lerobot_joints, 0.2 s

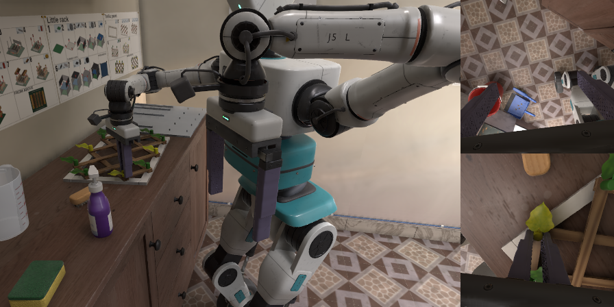R joints 71 52 -72 115 -100 97 47, 413 -226 36, 1 0 -100, 23 -97 0, 14. L joints -11 124 26 112 125 -88 33, 363 347 238, 0 0 -100, 0 -100 0, 128. Torso joints 339. Base. Camera 596 707 529, -47 -78 -42, -86 50 4
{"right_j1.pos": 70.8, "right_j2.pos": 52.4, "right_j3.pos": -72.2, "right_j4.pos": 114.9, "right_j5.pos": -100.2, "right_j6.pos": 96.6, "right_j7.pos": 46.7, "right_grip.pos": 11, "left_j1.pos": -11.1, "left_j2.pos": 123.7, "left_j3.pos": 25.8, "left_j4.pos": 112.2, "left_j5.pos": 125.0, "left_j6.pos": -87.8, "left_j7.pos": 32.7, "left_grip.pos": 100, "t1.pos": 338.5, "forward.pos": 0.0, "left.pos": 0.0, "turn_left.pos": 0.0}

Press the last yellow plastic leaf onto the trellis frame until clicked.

{"right_j1.pos": 70.9, "right_j2.pos": 52.3, "right_j3.pos": -72.1, "right_j4.pos": 114.9, "right_j5.pos": -99.5, "right_j6.pos": 97.0, "right_j7.pos": 46.9, "right_grip.pos": 0, "left_j1.pos": -11.1, "left_j2.pos": 123.8, "left_j3.pos": 25.9, "left_j4.pos": 112.1, "left_j5.pos": 125.1, "left_j6.pos": -88.0, "left_j7.pos": 32.6, "left_grip.pos": 100, "t1.pos": 337.8, "forward.pos": 0.0, "left.pos": 0.0, "turn_left.pos": 0.0}
